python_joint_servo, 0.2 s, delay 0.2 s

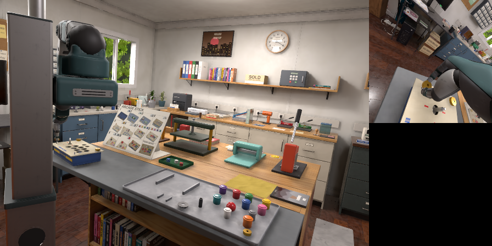R joints -89 71 88 -16 0, 60 609 90, 0 0 -100, 2 100 0, 8, tips 15 30 124, 15 63 125, 7 44 63. Torso joints 860. Base. Camera -138 -836 452, 58 80 -16, 82 -57 9
arm.servo_j([-1.547, 1.247, 1.529, -0.278, -0.004])
arm.gripper.move(0.008)
arm.move_thumb(0.015, 0.030, 0.124)
arm.move_index(0.015, 0.063, 0.125)
arm.move_middle(0.007, 0.044, 0.063)
torso.move(0.860)
base.move(0.000, 0.000, 0.000)

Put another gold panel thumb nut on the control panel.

arm.servo_j([-1.546, 1.267, 1.515, -0.285, -0.004])
arm.gripper.move(0.000)
arm.move_thumb(0.016, 0.045, 0.119)
arm.move_index(0.017, 0.048, 0.120)
arm.move_middle(0.007, 0.045, 0.063)
